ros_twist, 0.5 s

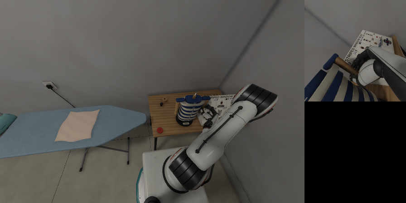R 490 -367 213, 99 12 -9, 11 -99 -2, 19, tips 22 46 176, 33 87 177, 9 86 176, -15 61 80, -29 55 76. Base. Camera 17 144 921, 64 -8 -76, -13 -99 0

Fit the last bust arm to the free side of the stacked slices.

twist: {linear: {x: 0.000, y: 0.000, z: -0.001}, angular: {x: 0.00, y: 0.00, z: 0.00}}
gripper: {position: 0.025}
thumb: {thumb_x: -0.007, thumb_y: -0.059, thumb_z: 0.019}
index: {index_x: 0.005, index_y: 0.034, index_z: 0.011}
middle: {middle_x: 0.002, middle_y: 0.030, middle_z: 0.012}
ring: {ring_x: 0.000, ring_y: 0.000, ring_z: 0.000}
little: {little_x: -0.003, little_y: -0.001, little_z: 0.000}
cmd_vel: {linear: {x: 0.000, y: 0.000}, angular: {z: 0.000}}
